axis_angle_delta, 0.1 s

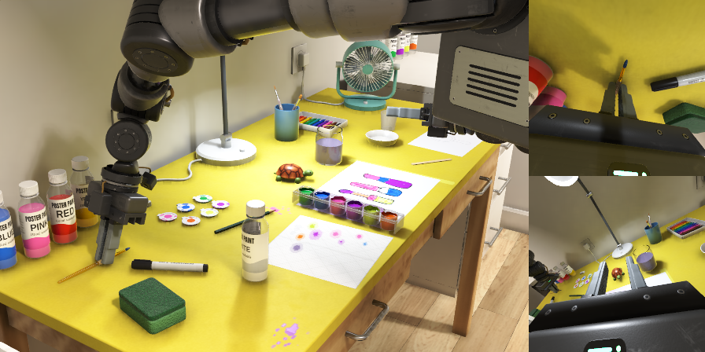R 537 -192 168, 89 46 -7, 42 -86 -29, 33. L 563 470 15, -9 33 -94, -97 -26 0, 7. Camera -398 806 591, 75 -53 -40, -57 -82 1

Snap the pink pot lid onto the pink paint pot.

right position: 0.0 0.0 0.0; rotation: 0.62 -0.72 0.32 0.1
left position: 0.0 0.0 0.1; rotation: 0.09 -1.00 0.02 0.5; gripper: 2.6
